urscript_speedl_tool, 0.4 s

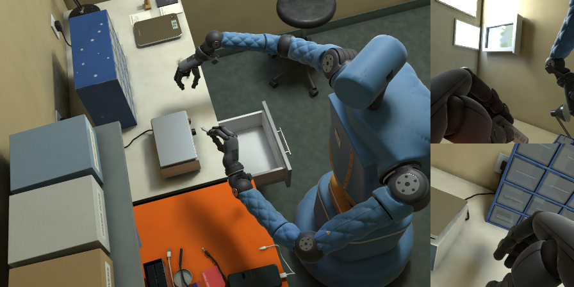R -254 1394 1187, -13 95 -30, -98 -16 -9, 28, tips 17 25 124, 26 69 125, 6 69 124, -13 40 66. L -134 1293 870, -72 10 68, -39 76 -52, 1, tips 17 -39 123, 24 -55 124, 6 -57 124, -13 -51 121. Camera 1946, -9 84 54, 99 10 0

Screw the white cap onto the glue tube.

speedl(in_tool([-0.231, -0.004, 0.008, 0.22, -0.47, 0.47]), a=5) # right
rq_move(206) # right
set_thumb([0.000, 0.007, -0.001]) # right
set_index([-0.001, -0.005, -0.001]) # right
set_middle([0.000, -0.004, 0.001]) # right
set_ring([0.000, 0.000, 0.000]) # right
speedl(in_tool([0.000, 0.000, 0.000, 0.00, 0.00, 0.00]), a=5) # left
rq_move(255) # left
set_thumb([0.000, 0.000, 0.000]) # left
set_index([0.000, 0.000, 0.000]) # left
set_middle([0.000, 0.000, 0.000]) # left
set_ring([0.000, 0.000, 0.000]) # left
